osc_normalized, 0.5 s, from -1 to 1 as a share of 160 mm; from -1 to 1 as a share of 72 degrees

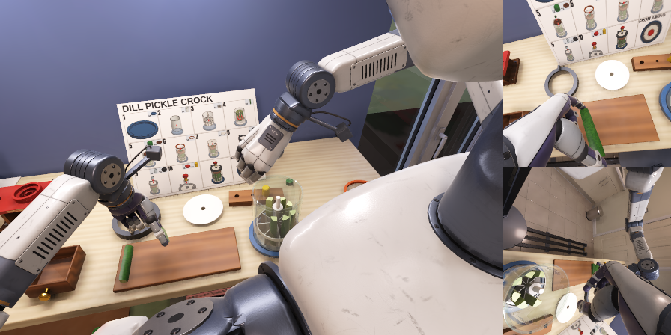R 424 28 230, 46 11 -88, -53 83 -17, 9, tips 16 30 125, 16 63 126, 6 44 74, -10 40 66, -22 39 59. L 453 255 111, -44 -31 -84, -87 -10 49, 66, tips 15 9 124, 15 -100 125, 6 -44 64, -10 -41 57, -21 -40 52. Base. Camera 2 203 621, 72 -29 -63, -39 -92 -2

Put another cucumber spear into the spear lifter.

[-0.118, 0.432, 0.396, -0.030, -0.008, 0.066, 0.81, 0.000, 0.000, 0.000, 0.000, 0.000, 0.000, 0.000, 0.000, 0.000, 0.000, 0.000, 0.000, 0.000, 0.000, 0.000, -0.100, -0.448, 0.438, -0.202, 0.448, 0.269, -0.07, 0.000, 0.000, 0.000, 0.000, 0.000, 0.000, 0.000, 0.000, 0.000, 0.003, -0.009, -0.009, -0.004, -0.010, -0.002, 0.000, 0.000, 0.000]
